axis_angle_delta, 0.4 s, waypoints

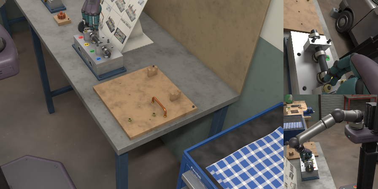R 555 176 117, 0 0 -100, -68 -73 0, 19, tips 15 29 124, 24 64 125, 7 64 125, -10 42 64, -22 40 58. Base. Camera -12 -1066 971, 41 60 -69, 84 -53 3

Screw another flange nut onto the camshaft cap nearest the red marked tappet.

position: 0.0 0.0 0.0; rotation: 0.01 0.00 1.00 45.5; gripper: 2.0; thumb: 0.1 0.0 0.0; index: 0.0 0.0 0.0; middle: 0.0 0.0 0.0; ring: 0.0 -0.1 0.1; little: 0.1 -0.1 0.2
base: 0.0 0.0 0.0
